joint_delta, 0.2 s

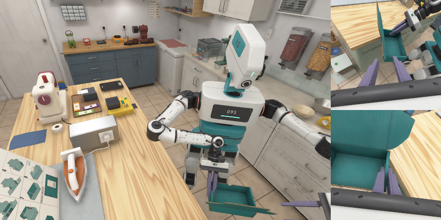R joints 86 30 -98 126 44 -89 98, 470 -77 62, 61 1 -79, 2 -100 0, 9. L joints 89 35 -80 46 131 -99 -64, 558 186 177, -21 -71 -67, -94 -2 33, 45. Torso joints 397. Base. Camera 926 -261 874, -80 -10 -59, -15 99 4

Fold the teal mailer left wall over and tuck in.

R500502500502498501501491 L500499500500500499500500 B500500572
